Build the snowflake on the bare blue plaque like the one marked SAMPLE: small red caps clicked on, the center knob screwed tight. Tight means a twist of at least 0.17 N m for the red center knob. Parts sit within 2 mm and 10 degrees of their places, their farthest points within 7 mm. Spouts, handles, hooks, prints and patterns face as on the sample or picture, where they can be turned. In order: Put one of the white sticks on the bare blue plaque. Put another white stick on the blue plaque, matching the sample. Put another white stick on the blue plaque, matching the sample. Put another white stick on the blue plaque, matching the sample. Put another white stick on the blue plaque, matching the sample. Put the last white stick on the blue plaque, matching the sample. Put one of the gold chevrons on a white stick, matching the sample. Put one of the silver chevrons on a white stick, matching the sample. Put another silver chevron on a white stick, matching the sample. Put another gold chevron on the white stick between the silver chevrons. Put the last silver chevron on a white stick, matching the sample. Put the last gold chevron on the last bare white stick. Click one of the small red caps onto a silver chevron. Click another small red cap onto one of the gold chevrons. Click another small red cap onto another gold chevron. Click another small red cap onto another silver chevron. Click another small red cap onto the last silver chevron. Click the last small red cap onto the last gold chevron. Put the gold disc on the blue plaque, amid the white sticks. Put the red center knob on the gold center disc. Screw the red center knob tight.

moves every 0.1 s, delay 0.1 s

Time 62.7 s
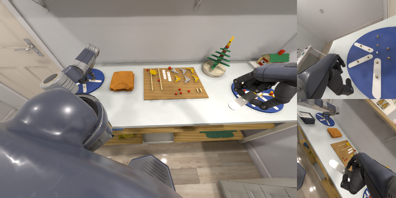C552 R568557297500600500454500589010t517529607i518563608m506545564r490542558l478542553e622553229 L388625388500600500582500557025t516481606i516425608m506457574r490460566l479461560e408572325 E532553

B504498493
Rt499503498i501495499 B510494481
B517489467
B524484454
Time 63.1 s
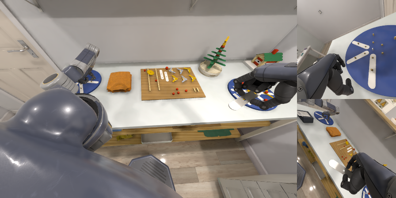C552 R569556297500600500454500589010t517529607i518563608m506545564r490542558l478542553e624553229 L389625388500600500582500557025t516481606i516425608m506457574r490460566l479461560e409572326 E532553

B530480444
L502498499500500500500 B533477436
B535475430
B537474427
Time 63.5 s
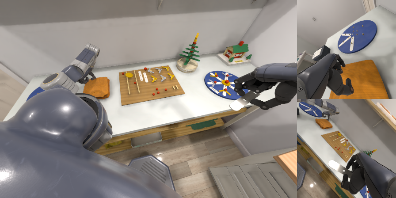C552 R569557297499600500454500589009t517529607i518563609m506545564r490542558l478542553e623553228 L389625388500600500582500557025t516481606i516425608m506457574r490460566l479461560e408572325 E532553

B537474426
B536475428
B534476433
B530479441
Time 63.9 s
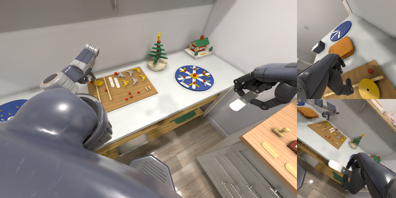C552 R568557297499600500454500589009t517529607i518563609m506545564r490542558l478542553e622553228 L388625388500600500582500557025t516481606i516425608m506457574r490460566l479461560e407572325 E532553

B525483450
B520487462
B513492475
B506496488
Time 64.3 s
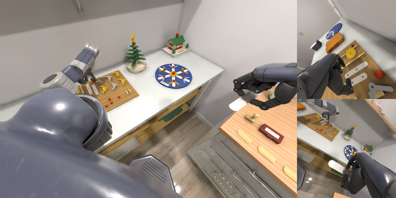C552 R568557297499600500454500589009t517529607i518563609m506545564r490542558l478542553e621553229 L388625387500600500582500557025t516481606i516425608m506457574r490460566l479461560e406572325 E532553

hold
hold
hold
L502499500
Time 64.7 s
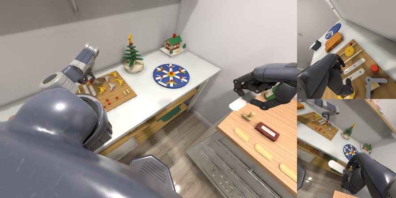C552 R568556297500600500454500589009t517529607i518563609m506545564r490542558l478542553e623553229 L388625388500600500582500557025t516481606i516425608m506457574r490460566l479461560e408572325 E532553

hold
hold
hold
Rt501503498i501495497
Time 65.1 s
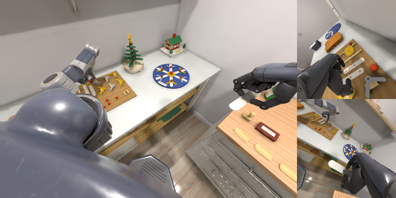C552 R568557297500600500454500589009t517529607i518563609m506545564r490542558l478542553e622553229 L388625388500600500582500557025t516481606i516425608m506457574r490460566l479461560e407572325 E532553

hold
Lt500498500i500503500
L501503498t500499500i500502499
L500507498t500497500i501504499m500500497r500500498l500500498
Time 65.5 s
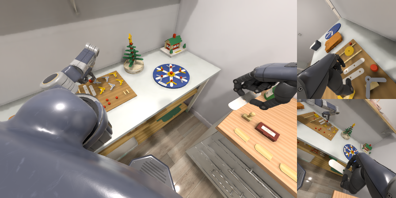C552 R568557297500600500454500589010t518529607i518563608m506545564r490542558l478542553e622553229 L388626388500600500582500557023t517480606i516427608m506457574r490460566l479461560e408572325 E532553

L499516496t500497500i500503500m500499500r500500501l501500500
L499524495t500499500i500502500r500500501
L498528495m500500502l500500501
L498527496t500500499i500501500
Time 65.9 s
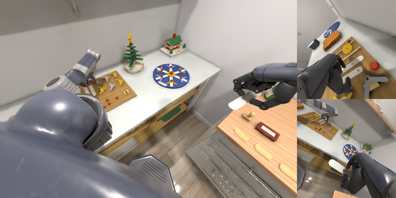C552 R568557297500600500454500589010t518529607i518563608m506545564r490542558l478542553e622553229 L388635387500600500582500557020t517478606i517430607m506456574r490460566l479461560e408577324 E532553

L500522496t500499500i500500501
L500516497i500501500m500500499
L500509498i500499500
L500505499i500499500
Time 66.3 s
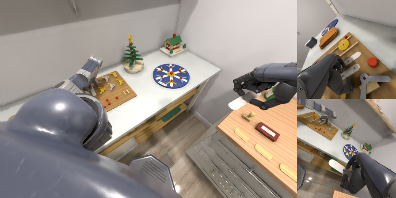C552 R568557297500600500454500589010t518529607i518563608m506545564r490542558l478542553e622553229 L387643386500600500582500557019t516477606i517430607m506456574r490460566l478461560e410581324 E532553

Li500499500
Lm500500501
hold
Li500500501
Lt501498500i500501501
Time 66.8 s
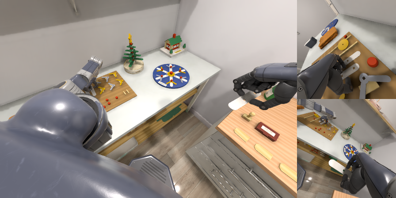C552 R568557297500600500454500589010t518529607i518563608m506545564r490542558l478542553e622553229 L387643386500600500582500557019t516477606i517430607m506456575r490460566l478461560e410581324 E532553

Lt501495500i500504501
hold
L501501499i500504501
Lt500498500i501505500
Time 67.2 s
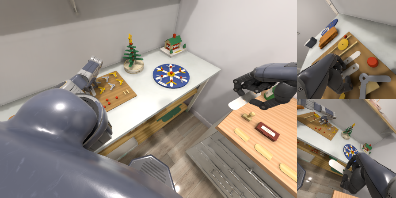C552 R568557297500600500454500589010t518529607i518563608m506545564r490542558l478542553e622553229 L387643386500600500582500557012t517472606i517434607m506456575r490460566l478461560e410582324 E532553

hold
Lt500498500i500505500
Lt500501500i499500500
Lt500499499i500502499m500500498r500500499l501500499
Lt500497498i500503498m500500497r500500497l501500497
Li500504499m500500497
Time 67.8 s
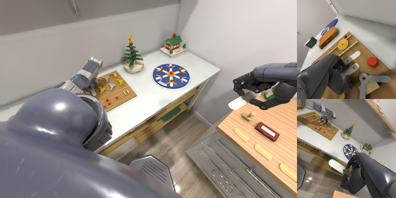C552 R568557297500600500454500589010t518529607i518563608m506545564r490542558l478542553e622553229 L387644386500600500582500557010t517471606i518437607m506456573r490460565l479461559e410582324 E532553

Li501504499m500500497r500500497l501500497
Lm500500497r500500497
Li501505499m500500497l500500498
Lm500500497r500500497l500500498
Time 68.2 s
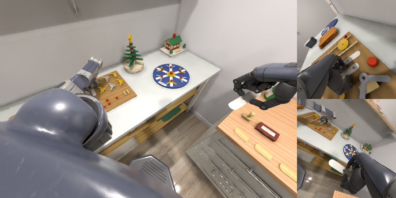C552 R568557297500600500454500589010t518529607i518563608m506545564r490542558l478542553e622553229 L387644386500600500582500557009t518470606i518436607m507456569r490460561l479461556e410582324 E532553

hold
R502500498500502500500 L500499499m500500497r500499498l500499498
R505500498500504500500 L500497499
R511500496500508500500 L500492499
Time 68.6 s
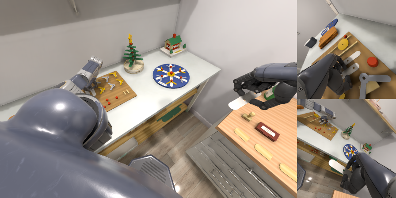C552 R569557297500600500455500589010t518529607i518563608m506545564r490542558l478542553e622553228 L387643386500600500582500557009t518470606i518436608m507456566r490460559l479460553e410581324 E532553

R516500494500512500500 L501487499t500498499m500499499r500499499l500499499e497492501
R521500493500515500500 L505483498500502500500
R524500492500518500500 L510481496500504500500
R525500492500519500500 L520480495500508500500
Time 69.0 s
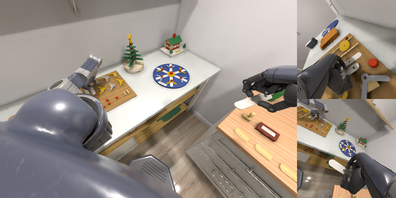C552 R576557295499600500473500596010t518529607i518563608m506545564r490542558l478542553e623553221 L389638386500600500583500555010t518471607i518437608m507455565r490459558l478459552e407579323 E532553

R524500493500518499500 L531479495500512500500
R524501493500518499500e500494481 L541478494500515500500e494496495
R524501493500518500500e499494481 L547477493500518500500e495491498
R524500493500518500500e499495483 L549477492500519500500e495480502
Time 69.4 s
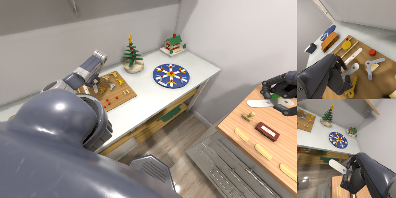C552 R587557293500600500501500600010t518529607i518563608m506545564r490542558l478542553e623551213 L403629384500600500592500538010t518471607i518437608m507455564r490459558l478459552e404577320 E532553

R524500493500518500500e498495485 L549477492500519500500e498469508
R524500493500518500500 L548478492499518499500e501463511
R524500493500518499500 L548478493499518499500e505458513
R523501494500518499500e498496494 L548478493500518499500e510455515
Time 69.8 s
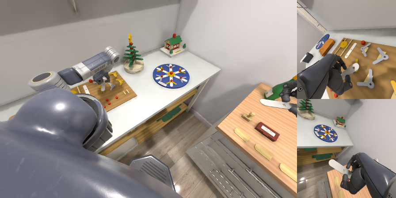C552 R597558290499600500528500596010t518529607i518563608m506545564r490542558l478542553e622548206 L424620381500600500599500511010t518471607i518437608m507455564r490459558l478459552e404562324 E532553

R523501493500518500500e498494491 L547478493500518499500e515454514
R523500493500518500500 L547478493500518499500e520453514
R524500493500519499500 L547478493500519500500e522460513
R523501493500518499500 L547478493499518500500e520481513
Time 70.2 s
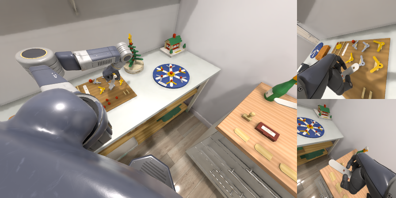C552 R607558288500600500553501585010t518529607i518563608m506545564r490542558l478542553e621545203 L445610378500600501599501483010t518471607i518437608m507455564r490459558l478459552e411542329 E532553

R523500493500518500500 L547478493499518499500e518499514
R523500494500518500500 L547479493500518499500e518507515
R523500494500518499500e500497501 L546479493500518500500e520507516
R523500493500518499500e501500504 L546479493500518500500e524507517
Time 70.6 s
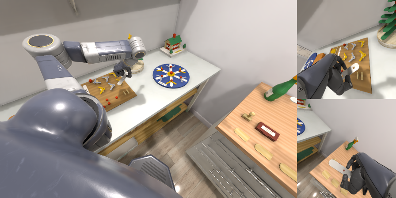C552 R618558285500600500574500567010t518529607i518563608m506545564r490542558l478542553e620543201 L466601375500600500590500457010t518471607i518437608m507455564r490459558l478459552e420543336 E532553

R523501494500518500500e502502506 L546479493500518500500e526505516
R523501494500519500500e501500506 L546479493500518499500e528501515
R523500493500519499500e501501507 L547478493500518499500e530498514
R522499493500517499500e501500507 L546478493500518500500
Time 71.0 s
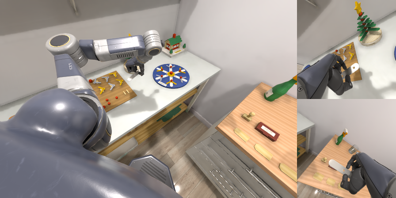C552 R628559283500600500590500543010t518529607i518563608m506545564r490542558l478542553e621544203 L486592372500600500575500434010t518471607i518437608m507455564r490459558l478459552e432544342 E532553

R519500494500515500500 L546479493500518500500
R513500496500511500500 L546479493500518499500i501505497r499499499
R508500497500507499500e502504507 L546478493500519499500
R503500498500504499500 L546478493500519500500
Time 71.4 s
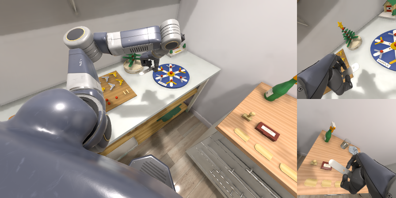C552 R636559281500600500597500525010t518529607i518563608m506545564r490542558l478542553e621544205 L507582369500600500554500416010t518471607i518437608m507455564r490458557l478459552e445539345 E532553

L546478492501518500500
R499499499 L546479492501518499500
L545479493500518499500e531489498
L546479493500518499500e531489496
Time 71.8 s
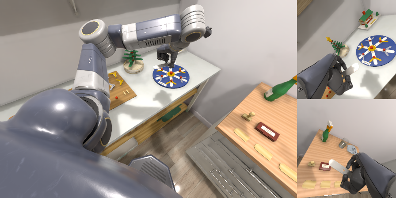C552 R637559281500600500597500522010t518529607i518563608m506545564r490542558l478542553e621544206 L527573366500600500529500404010t518471607i518437608m507455564r490458557l478459552e460535345 E532553

L546478493500518499500e532491495
L547477493500519500500e533491493
L548477493500519499500e534496493
L544480493501518499500e532500493
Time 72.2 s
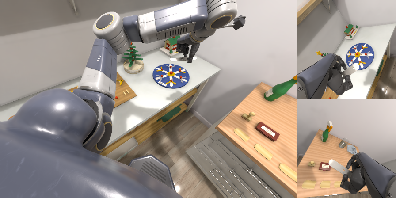C552 R637559281500600500597500522010t518529607i518563608m506545564r490542558l478542553e621544206 L548563363499600500501500400010t518471607i518437608m507455564r490458557l478459552e474531342 E532553

L538482494501516499500
R498499500 L527486496500511499500
L515491497500507499500
L506496498
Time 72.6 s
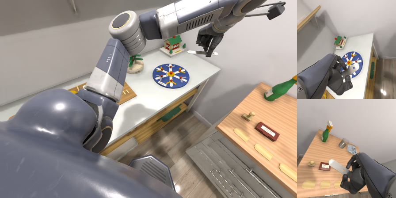C552 R636559281500600500597500522010t518529607i518563608m506545564r490542558l478542553e621544206 L564557361500600500480499402010t518471607i518437608m507455564r490458557l478459552e483530339 E532553

hold
hold
L498500500
hold
Le503505501
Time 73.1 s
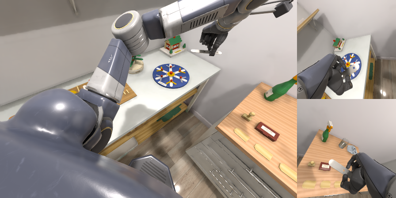C552 R636559281500600500597500522010t518529607i518563608m506545564r490542558l478542553e621544206 L565556361500600500479500402010t518471607i518437608m507455564r490458557l478459552e484530339 E532553

Le506511502
Le507513502
hold
Ri500496498
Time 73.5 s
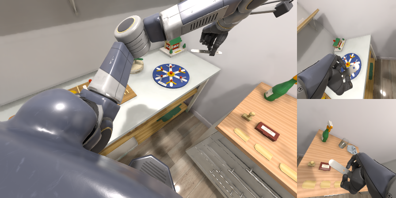C552 R637559281500600500597500522010t518529607i518563608m506545564r490542558l478542553e621544206 L565556361500600500479500402010t518471607i518437608m507455564r490458557l478459552e485534340 E532553

hold
hold
B499500501
B493500507
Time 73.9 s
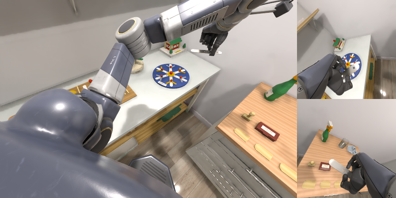C552 R636559281500600500597500522010t518529607i518563608m506545564r490542558l478542553e621544206 L565556361500600500479500402010t518471607i518437608m507455564r490458557l478459552e485534340 E532553

B483501519
B472501533
B461501545
B451501554
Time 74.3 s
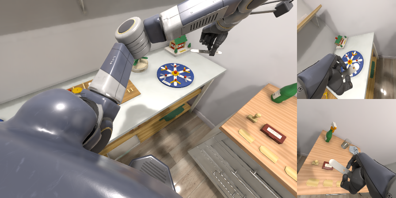C552 R636559280500600500597500522010t518529607i518563608m506545564r490542558l478542553e618544205 L564556360500600500479500402010t518471607i518437608m507455564r490458557l478459552e480533337 E532553

B444501562
B439501569
B436500574
B434499575
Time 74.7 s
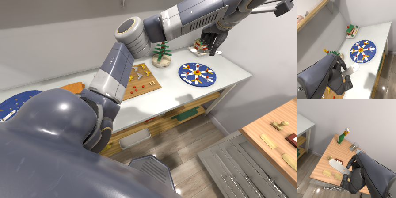C552 R636559280500600500597500522010t518529607i518563608m506545564r490542558l478542553e619544206 L565556360500600500479500402010t518471607i518437608m507455564r490458557l478459552e480534336 E532553

B435499574
B438500571
B442501567
B449501559
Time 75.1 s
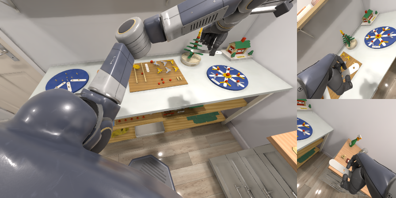C552 R637558281501600500597499522010t518529607i518563608m506545564r490542558l478542553e620544207 L565556361501600500479500402010t518471607i518437608m507455564r490458557l478459552e482534338 E532553

B457501549
B467501538
L502501500500500501500 B477501527
B488500514
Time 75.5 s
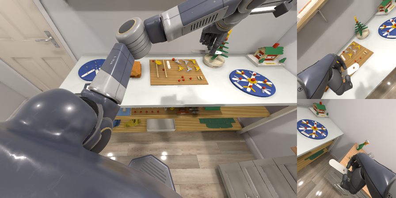C552 R637558281501600500597499522010t518529607i518563608m506545564r490542558l478542553e622544207 L565556361501600500479500402010t518471607i518437608m507455564r490458557l478459552e485534340 E532553

B496502507
B499509512
B498518525
B495526539
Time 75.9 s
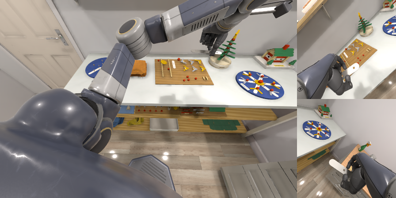C552 R636560281500600500597500522010t518529607i518563608m506545564r490542558l478542553e618544209 L565557361499600500479500402010t518471607i518437608m507455564r490458557l478459552e481534341 E532553

B492534551
B490541560
R497498498500500500500 B489545566
B489548571
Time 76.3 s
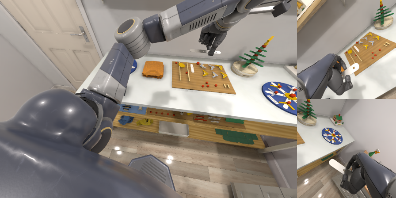C552 R636558281501600500597499523010t518529607i518563608m506545564r490542558l478542553e619544210 L564556361500600500479500402010t518471607i518437608m507455564r490458557l478459552e479534341 E532553

B488549575
B488550576
B488549574
B489546570
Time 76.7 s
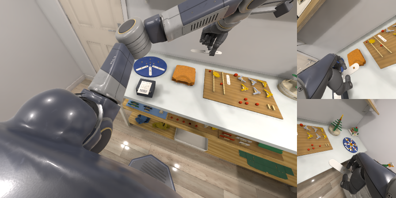C552 R636559280500600500597500522010t518529607i518563608m506545564r490542558l478542553e618544210 L565556361500600500479500402010t518471607i518437608m507455564r490458557l478459552e479534340 E532553

B490542563
B492536555
B493530544
B495522533
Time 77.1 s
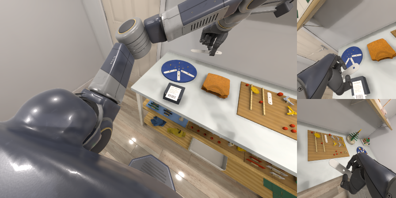C552 R637558280500600500597500522010t518529607i518563608m506545564r490542558l478542553e621544207 L565556361500600500479500402010t518471607i518437608m507455564r490458557l478459552e484534339 E532553

B497513520
B500505509
B505502507
B513505514
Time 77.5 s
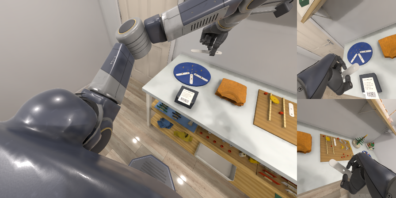C552 R637558281500600500597500522010t518529607i518563608m506545564r490542558l478542553e622544207 L565556361500600500479500402010t518471607i518437608m507455564r490458557l478459552e487534340 E532553

B522510526
B530515536
B536518545
B541521552
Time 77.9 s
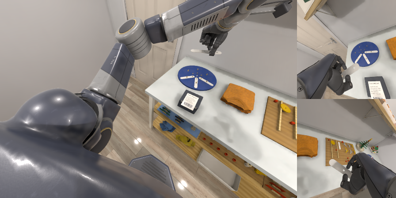C552 R636559282500600500597500523010t518529607i518563608m506545564r490542558l478542553e621544213 L565556362500600500479500402010t518471607i518437608m507455564r490458557l478459552e483534344 E532553

B546524558
B550526562
R498499499 B552527566
B553527567
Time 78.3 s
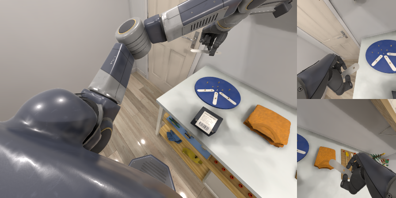C552 R636559281500600500597500522010t518529607i518563608m506545564r490542558l478542553e621544213 L565556361500600500479500402010t518471607i518437608m507455564r490458557l478459552e483534344 E532553

B553528567
B551527565
B548525561
B544522556
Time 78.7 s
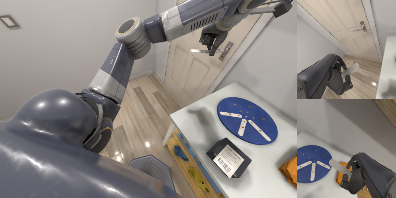C552 R636559281500600500597500523010t518529607i518563608m506545564r490542558l478542553e621544211 L564556361500600500479500402010t518471607i518437608m507455564r490458557l478459552e483534342 E532553

B539520549
B532516541
B525512532
B518508522
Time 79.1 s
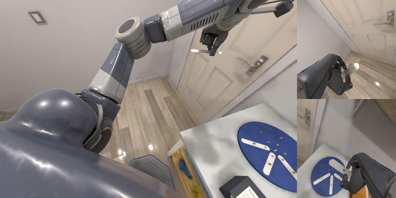C552 R636559280500600500597500523010t518529607i518563608m506545564r490542558l478542553e621544207 L565556360500600500479500402010t518471607i518437608m507455564r490458557l478459552e484534340 E532553

B510505512
hold
hold
hold
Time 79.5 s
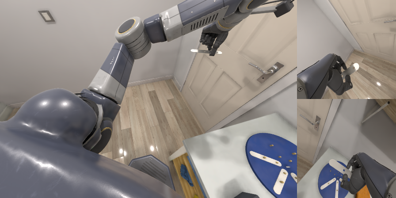C552 R636559280500600500597500522010t518529607i518563608m506545564r490542558l478542553e621544205 L565556360500600500479500402010t518471607i518437608m507455564r490458557l478459552e485534339 E532553

hold
hold
hold
hold
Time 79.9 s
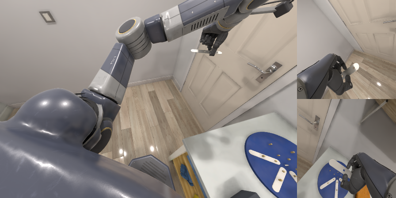C552 R637559281500600500597500523010t518529607i518563608m506545564r490542558l478542553e621544206 L565556361500600500479500402010t518471607i518437608m507455564r490458557l478459552e486534340 E532553

hold
hold
hold
Rt499503498 E492500
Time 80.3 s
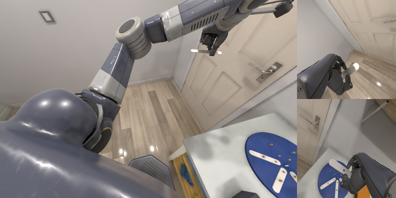C552 R637559281500600500597500522010t518529607i518563608m506545564r490542558l478542553e621544206 L565556361500600500479500402010t518471607i518437608m507455564r490458557l478459552e486534340 E532553

E471500
E448500
E437500
E448500
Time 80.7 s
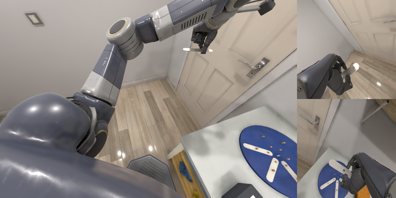C552 R629559299500600500594500535009t517529607i518563608m506545564r490542558l478542553e624544223 L547556369500600500492500400010t518471607i518437608m507455564r490458557l478459552e472534337 E524553

hold
hold
hold
hold
